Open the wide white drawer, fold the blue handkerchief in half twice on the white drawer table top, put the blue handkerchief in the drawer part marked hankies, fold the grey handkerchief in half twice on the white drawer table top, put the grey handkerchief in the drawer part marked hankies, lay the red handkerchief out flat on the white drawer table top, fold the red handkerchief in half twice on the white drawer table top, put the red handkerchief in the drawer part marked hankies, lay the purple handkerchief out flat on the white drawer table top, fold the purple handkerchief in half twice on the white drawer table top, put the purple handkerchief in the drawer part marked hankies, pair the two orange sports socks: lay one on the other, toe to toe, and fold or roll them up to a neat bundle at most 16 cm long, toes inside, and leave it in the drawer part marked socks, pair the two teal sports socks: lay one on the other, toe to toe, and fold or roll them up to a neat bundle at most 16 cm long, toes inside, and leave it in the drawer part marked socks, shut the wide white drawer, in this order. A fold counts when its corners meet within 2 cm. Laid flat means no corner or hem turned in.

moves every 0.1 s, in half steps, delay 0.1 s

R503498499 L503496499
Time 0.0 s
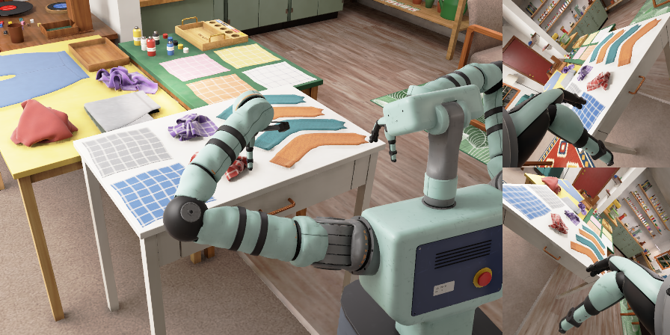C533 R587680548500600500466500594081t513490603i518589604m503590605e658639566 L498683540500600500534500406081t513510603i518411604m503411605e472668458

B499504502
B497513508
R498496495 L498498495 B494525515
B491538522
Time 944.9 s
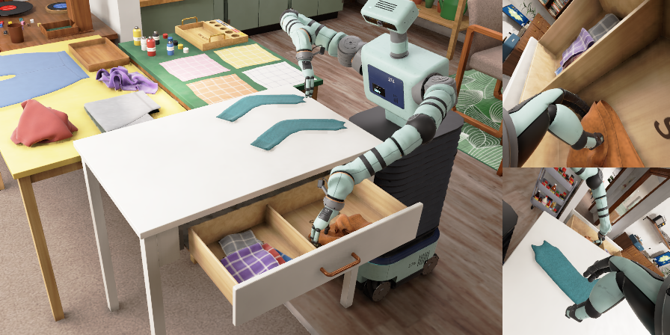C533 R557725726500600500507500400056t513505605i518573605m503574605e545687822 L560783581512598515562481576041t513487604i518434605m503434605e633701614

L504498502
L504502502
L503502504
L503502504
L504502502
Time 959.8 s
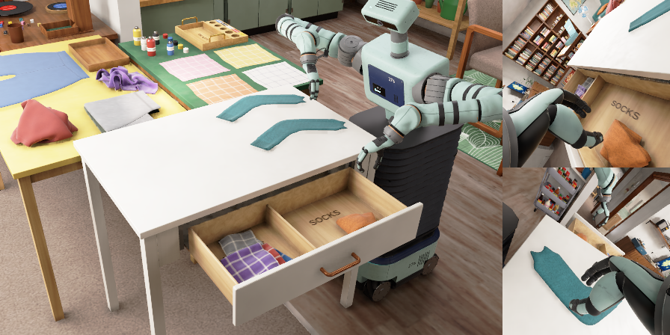C533 R562726721500600500512500401034t513516604i518561605m503563605e540690815 L595734611494600498595506531038t512486605i518435605m504435605e694680614

R515502483500496500500t500497500 L449478553498518499500
R517502484500496500500m500501500 L440478562498518499500
R518500482500496500500 L435480568501518498500
R518500482500496500500 L431482571501518498500
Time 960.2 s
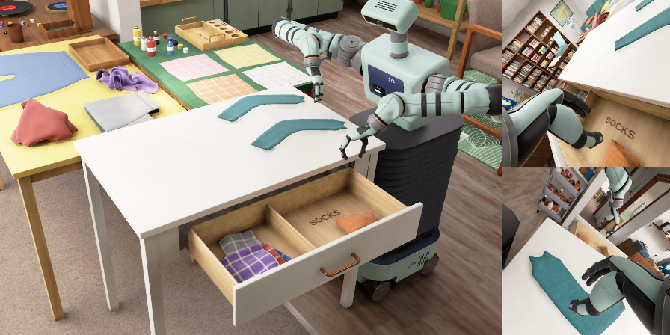C533 R565727716500600500514500401038t513514604i518565605m503564605e536692809 L583730622496600498598504518038t512486605i518435605m504435605e682675612

R518500482498496499500 L431488571500518500500
R515502483498494499500 L430490568500518500500
R515502483 L432494560500518500500
R517500484500496500500 L435496555502518501500
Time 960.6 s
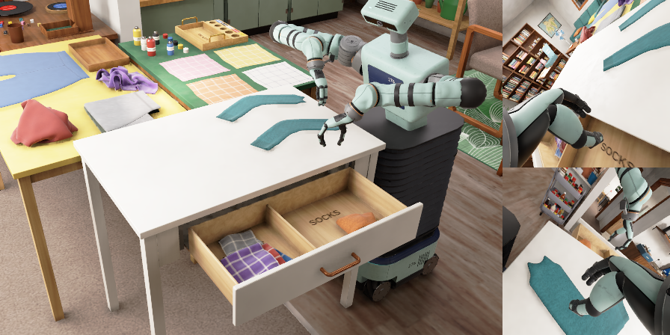C533 R568728712500600500518500402038t513514604i518565605m503565605e533693802 L567728637497600498600503504038t512486605i518435605m504435605e662670613

R517500484500496500500 L436498548502518501500e421496519
R515500483500496500500 L435498546500518500500
R516500486 L432498547500518500500
R516502486497496501500 L431502544500518500500
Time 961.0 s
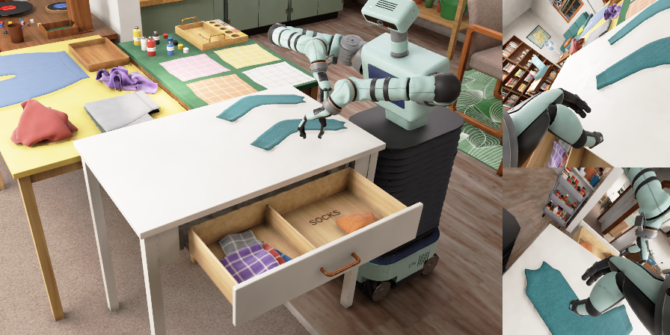C533 R572729708500600500521500402038t513514604i518565605m503565605e531694794 L551728650499600499599501488038t512486605i518435605m504435605e641669618

R514502485 L430502541500516500500
R515500483500496500500 L428502542500516500500
R517498484500496500500 L427504539500518500500
R516500486500496500500 L428504536500518500500
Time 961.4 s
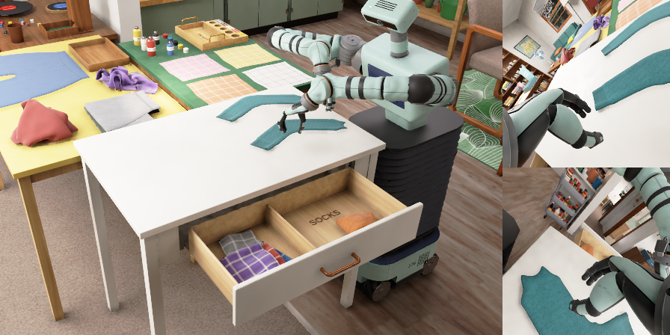C533 R574729705500600500524500403038t513514604i518565605m503565605e530695790 L536729658501600499597499477038t512486605i518435605m504435605e628673623

R512500490 L445504526501514503500
R508498493500498500500 L462504517501508503500
L483500507499504502500
R505498498 L497498501
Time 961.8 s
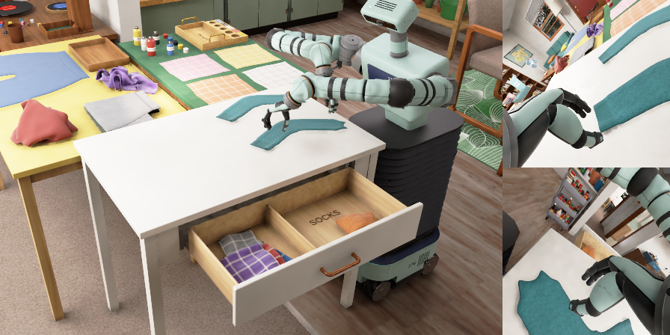C533 R576730702500600500525500403038t513514604i518565605m503565605e530696785 L525730663501600500595499468038t512486605i518435605m504435605e616680631

hold
hold
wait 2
R501496503
hold
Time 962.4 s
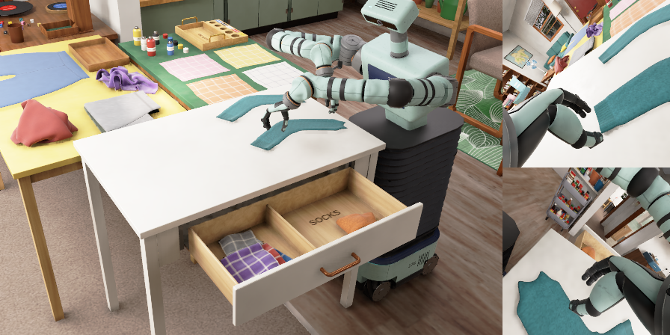C533 R576730702500600500525500403038t513514604i518565605m503565605e530696785 L525730663500600500595499468038t512486605i518435605m504435605e616680631

hold
hold
B500497499
B500487495
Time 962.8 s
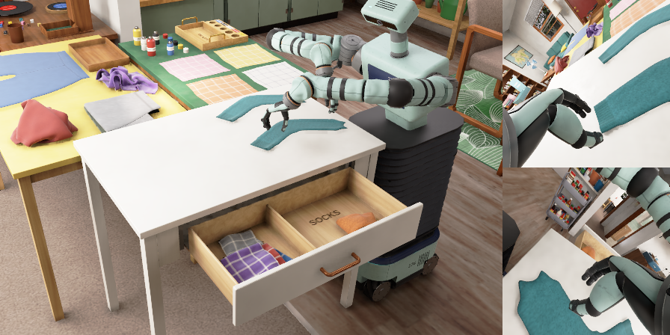C533 R576730703500600500525500403038t513514604i518565605m503565605e530696786 L525730663500600500595500468038t512486605i518435605m504435605e616680631

B500473489
R495498511 B500460484
B501450480
R498498508498500499500 B501443477
